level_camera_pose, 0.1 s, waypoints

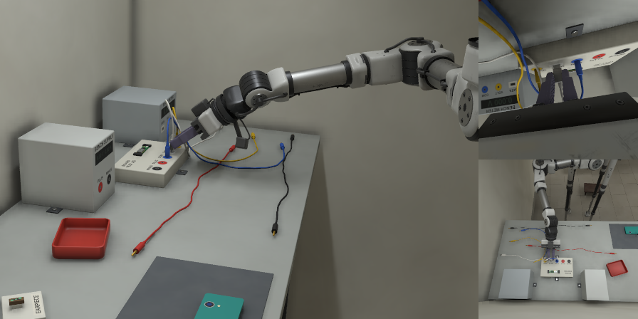R -114 462 1357, -76 63 15, -19 1 -98, 15. Camera 524, 2 34 94, 100 -6 0
R472615589424563515481501402015

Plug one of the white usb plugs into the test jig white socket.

R472620589424563515481501402000
